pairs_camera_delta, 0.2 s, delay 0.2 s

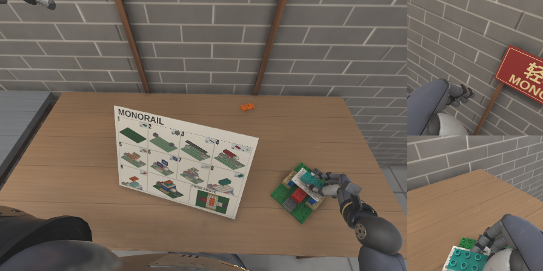R 350 145 613, -42 3 91, 76 -53 37, 16, tips 15 24 124, 15 65 125, 7 45 63, -10 43 56, -22 42 51. L -279 -236 309, 54 -20 82, 72 62 -32, 96, tips 15 12 123, 21 -106 124, 4 -106 125, -13 -107 122, -28 -104 102. Base. Head 13 55. Camera 680, 0 -57 -82

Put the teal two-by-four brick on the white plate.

R: position x=+0 y=+1 z=+2 rotation rx=+0.0 ry=+0.0 rz=+0.1 grip=-16 thumb thumb_x=+2 thumb_y=+20 thumb_z=-5 index index_x=+3 index_y=-19 index_z=-6 middle middle_x=+0 middle_y=+0 middle_z=+0 ring ring_x=+0 ring_y=+0 ring_z=+0 little little_x=+1 little_y=-1 little_z=+0 | L: position x=+0 y=+0 z=+0 rotation rx=-0.1 ry=+0.0 rz=+0.0 thumb thumb_x=+0 thumb_y=+0 thumb_z=+0 | base forward=+0 left=+0 turn_left=+0.0
